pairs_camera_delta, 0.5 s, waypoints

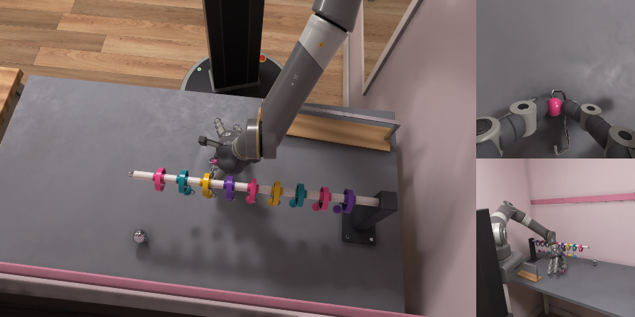R -60 7 1019, -40 18 90, 24 -93 29, 14, tips 0 -21 176, 30 113 167, 0 16 178, -30 115 164. Base. Camera 1784, 0 -38 -92

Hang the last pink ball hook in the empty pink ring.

position x=-28 y=-7 z=-16 rotation rx=-8.9 ry=+20.2 rz=+4.2 grip=-14 thumb thumb_x=+0 thumb_y=+10 thumb_z=-4 index index_x=+0 index_y=-4 index_z=+3 middle middle_x=+0 middle_y=-15 middle_z=-6 ring ring_x=+0 ring_y=-15 ring_z=+10 | base forward=+0 left=+0 turn_left=+0.0
